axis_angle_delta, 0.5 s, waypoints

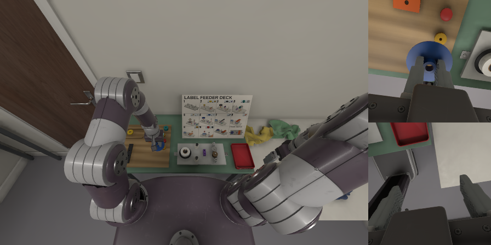R 215 -406 1111, 0 0 -100, 0 -100 0, 94. L 371 153 965, 0 -1 -100, 0 -100 1, 21. Base. Head 0 55. Camera 13 -1 1695, 57 0 -82, 0 -100 0

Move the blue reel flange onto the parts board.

right position: 0.0 0.0 0.0; rotation: 0.53 0.84 -0.14 0.2
left position: 0.6 6.3 -6.2; rotation: 0.72 -0.30 0.63 0.9; gripper: 0.0
base: 0.0 0.0 0.0
head: 0.1 -0.1
